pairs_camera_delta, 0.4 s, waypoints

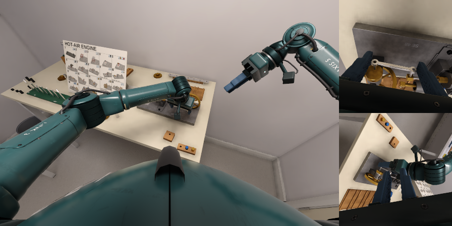R 213 -87 461, -66 56 50, -62 -3 -78, 17. L 57 -21 655, 8 34 94, -92 -35 20, 83. Base. Head 0 50. Camera 562, 0 -64 -77

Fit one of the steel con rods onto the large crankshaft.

R: position x=+0 y=+0 z=+1 rotation rx=-0.1 ry=+0.0 rz=+0.0 | L: position x=+0 y=-4 z=-1 rotation rx=+1.1 ry=+2.7 rz=+2.1 grip=-10 | base forward=+0 left=+0 turn_left=+0.0
